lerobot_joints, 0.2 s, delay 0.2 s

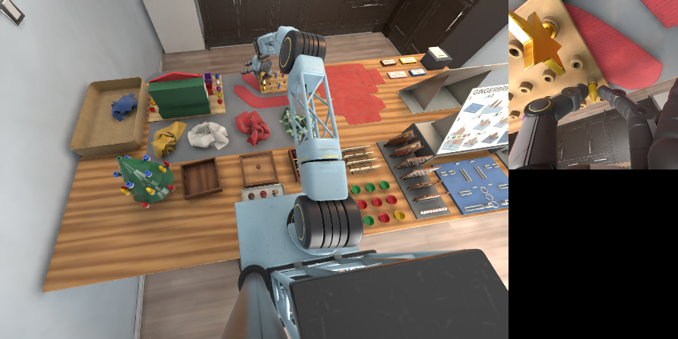R joints 6 71 14 52 -26 38 -46, 1061 -21 828, 37 -7 -92, 47 87 13, 12, tips 0 -19 176, 30 123 159, 0 16 178, -30 121 161. Torso joints 526. Base. Camera 1 194 1655, 43 -7 -90, -16 -99 0
{"j1.pos": 6.0, "j2.pos": 71.0, "j3.pos": 14.0, "j4.pos": 51.8, "j5.pos": -26.1, "j6.pos": 37.7, "j7.pos": -46.3, "grip.pos": 8, "thumb_x.pos": 0.0, "thumb_y.pos": -19.1, "thumb_z.pos": 175.8, "index_x.pos": 30.3, "index_y.pos": 122.8, "index_z.pos": 158.7, "middle_x.pos": 0.0, "middle_y.pos": 16.4, "middle_z.pos": 178.1, "ring_x.pos": -30.3, "ring_y.pos": 120.5, "ring_z.pos": 160.7, "t1.pos": 525.5, "forward.pos": 0.0, "left.pos": 0.0, "turn_left.pos": 0.0}

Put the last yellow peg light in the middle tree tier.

{"j1.pos": 6.8, "j2.pos": 70.1, "j3.pos": 15.9, "j4.pos": 52.3, "j5.pos": -28.2, "j6.pos": 38.7, "j7.pos": -45.4, "grip.pos": 0, "thumb_x.pos": 0.0, "thumb_y.pos": -9.4, "thumb_z.pos": 172.3, "index_x.pos": 30.3, "index_y.pos": 110.5, "index_z.pos": 168.5, "middle_x.pos": 0.0, "middle_y.pos": 3.7, "middle_z.pos": 173.0, "ring_x.pos": -30.3, "ring_y.pos": 110.7, "ring_z.pos": 168.3, "t1.pos": 525.5, "forward.pos": 0.1, "left.pos": 0.0, "turn_left.pos": 0.0}
